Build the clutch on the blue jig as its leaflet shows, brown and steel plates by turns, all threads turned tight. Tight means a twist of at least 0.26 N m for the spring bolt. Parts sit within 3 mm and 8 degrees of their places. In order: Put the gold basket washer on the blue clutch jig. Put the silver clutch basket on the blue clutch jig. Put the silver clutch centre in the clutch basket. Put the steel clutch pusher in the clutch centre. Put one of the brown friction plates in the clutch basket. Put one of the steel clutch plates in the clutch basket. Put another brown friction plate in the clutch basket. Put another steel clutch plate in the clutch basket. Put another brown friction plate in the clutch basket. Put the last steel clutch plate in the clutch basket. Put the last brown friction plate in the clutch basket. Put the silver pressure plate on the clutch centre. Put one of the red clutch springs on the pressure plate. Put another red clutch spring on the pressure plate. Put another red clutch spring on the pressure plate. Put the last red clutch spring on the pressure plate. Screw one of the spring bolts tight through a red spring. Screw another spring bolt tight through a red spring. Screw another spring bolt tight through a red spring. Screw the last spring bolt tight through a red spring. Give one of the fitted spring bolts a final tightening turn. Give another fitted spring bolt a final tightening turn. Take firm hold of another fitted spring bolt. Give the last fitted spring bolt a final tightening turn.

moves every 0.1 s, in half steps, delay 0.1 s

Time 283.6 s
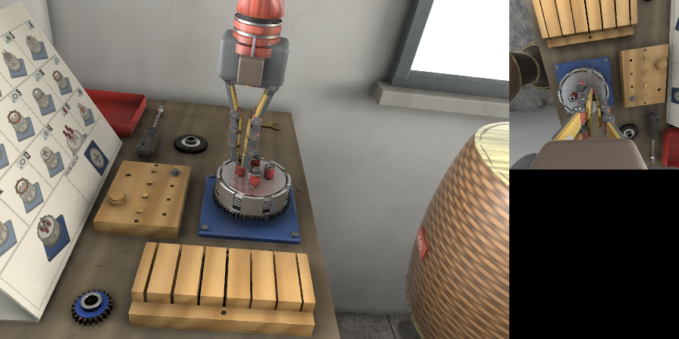C532 R502580385499600501404499529006e568428375

R504498503500624500500
R504498503500624500500
R504498503498622500500
R506498503500622500500
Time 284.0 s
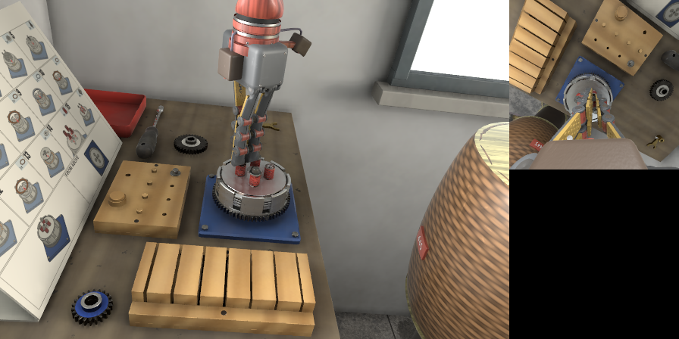C532 R502580386500600501451499587006e568428374

R506498501500624500500
R506498501500624500500
R506498501500624500500
R504498501500624500500
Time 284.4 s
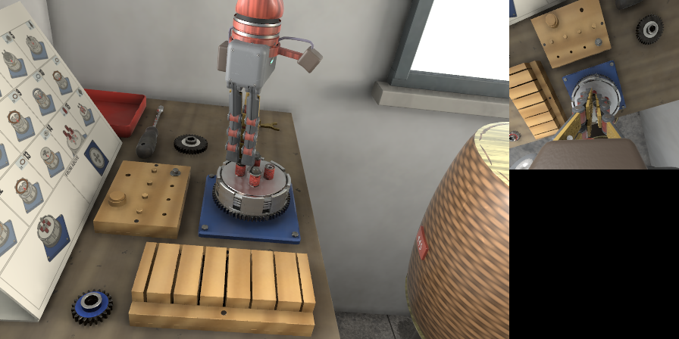C532 R502580386500600501545499589006e568428375

R504498501500624500500
R504498501500624500500
R504498499500622500500
R504498499500622500500
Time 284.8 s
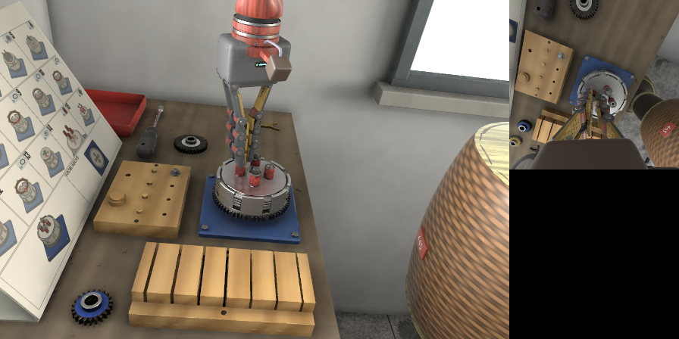C532 R503580385501600500594499533006e568428375

R504498499500624500500
R504498499500624500500
R504498499500624500500
R502498500500624500500
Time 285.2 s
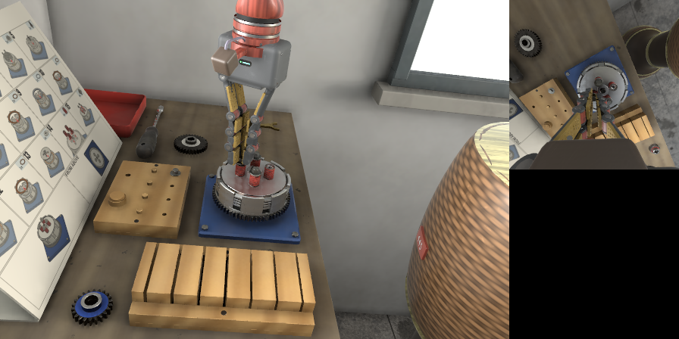C532 R503580385501600500586499449006e568428375

R502498500500616500500
R502498500500574500500
R504498501500530500500
hold
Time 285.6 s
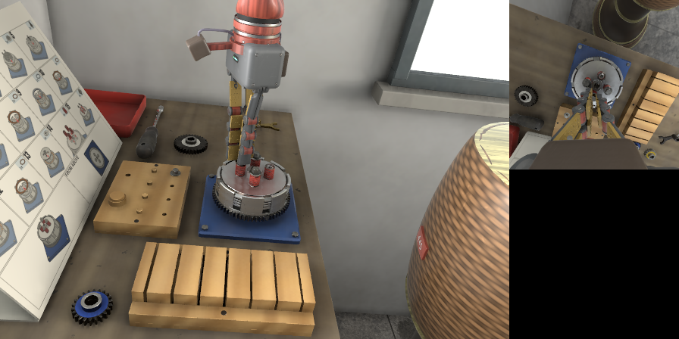C532 R502580385500600499537499407006e568428375

hold
R504498501500500500510
R504498501500500500508
hold
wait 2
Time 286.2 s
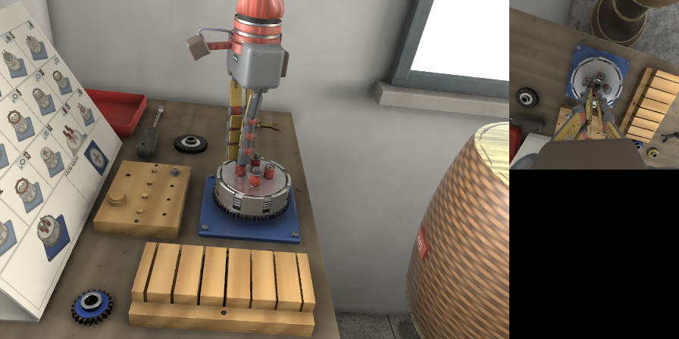C532 R502580385500600499536499407008e568428375

hold
R502496502500490500500
R502492502500450500500
R502488502500406500500
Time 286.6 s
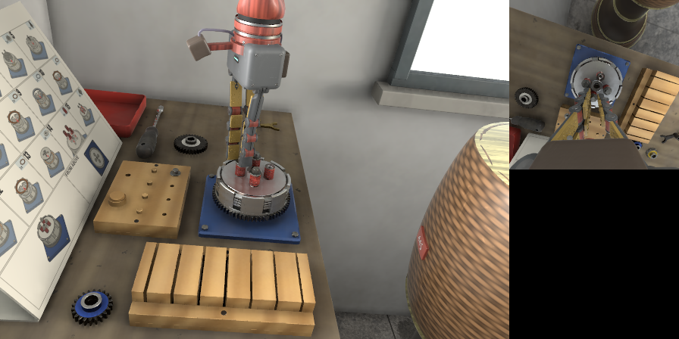C532 R503580385500600499538499408014e568428375

R502486502500382500500
R502486502500378500500
R502490502500376500500
R504494503500376500500
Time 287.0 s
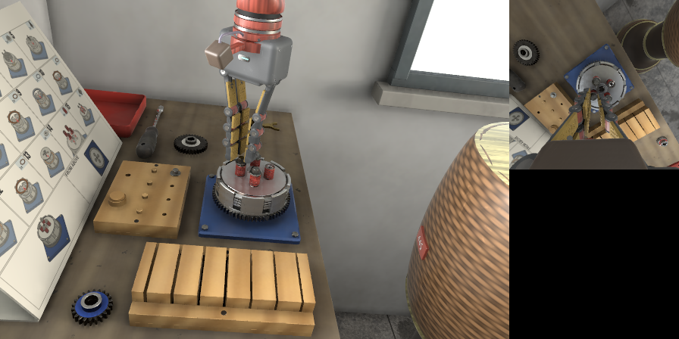C532 R503578385501600500595499467014e569427374

R504498503500376500500
R502498502500378500500
R502496502500378500500
R502496502500376500500
